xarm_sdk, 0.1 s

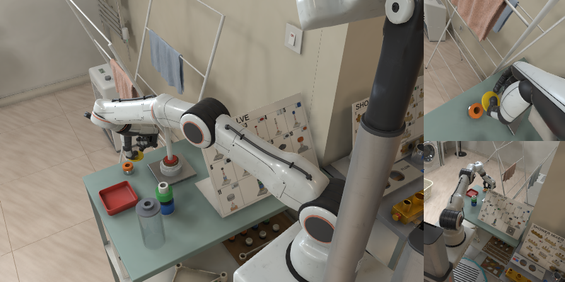R 833 45 62, -1 4 -100, 27 -96 -4, 3, tips 24 49 155, 25 83 157, 9 63 93, -14 60 82, -31 58 75. Base. Camera -233 575 1035, 60 -50 -62, -65 -76 -3
arm.set_servo_cartesian([833.3, 44.9, 62.1, -177.5, 0.0, 15.9])
arm.set_gripper_position(19)
arm.move_thumb(24.1, 48.6, 154.5)
arm.move_index(25.3, 83.3, 157.0)
arm.move_middle(9.2, 62.6, 93.0)
arm.move_ring(-14.0, 59.6, 82.5)
arm.move_little(-30.8, 57.8, 74.9)
base.move(0.0, 0.0, 0.0)

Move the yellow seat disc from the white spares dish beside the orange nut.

arm.set_servo_cartesian([836.5, 59.7, 60.0, -178.8, 0.5, 15.8])
arm.set_gripper_position(0)
arm.move_thumb(24.3, 51.7, 152.9)
arm.move_index(25.4, 80.3, 155.8)
arm.move_middle(9.2, 62.6, 93.2)
arm.move_ring(-14.2, 59.6, 81.8)
arm.move_little(-30.1, 58.1, 74.2)
base.move(-0.1, 0.1, 0.0)
